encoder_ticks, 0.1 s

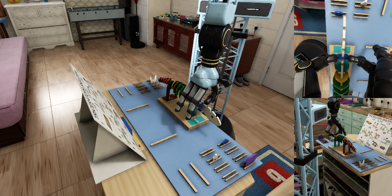R joints -8 53 -3 115 22 9 18, 630 57 911, 5 2 -100, 83 -56 3, 26, tips 0 -26 158, 30 95 176, 0 23 161, -30 100 174. Torso joints 727. Base. Camera 1263 129 1348, -74 -38 -56, -46 89 -1
1961,2655,2016,3362,2300,2147,2257,26,0,-26,158,30,95,176,0,23,161,-30,100,174,727,0,0,2048

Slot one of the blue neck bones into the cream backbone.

1960,2656,2015,3362,2300,2147,2257,25,0,-27,158,30,95,176,0,23,161,-30,100,175,727,0,0,2048
